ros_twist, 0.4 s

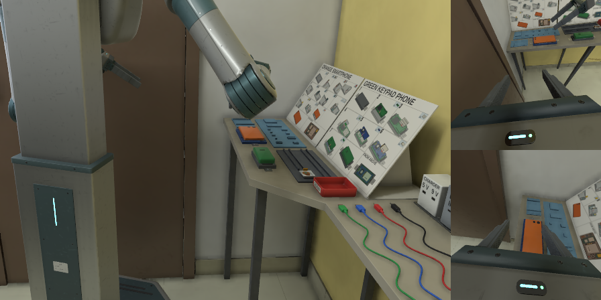R 415 -406 140, 77 26 -58, 32 -95 0, 90. L 429 28 189, 35 -74 -58, -90 -43 0, 89. Base. Camera -1044 -644 470, 93 19 -33, 22 -98 4

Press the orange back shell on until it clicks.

finished: true
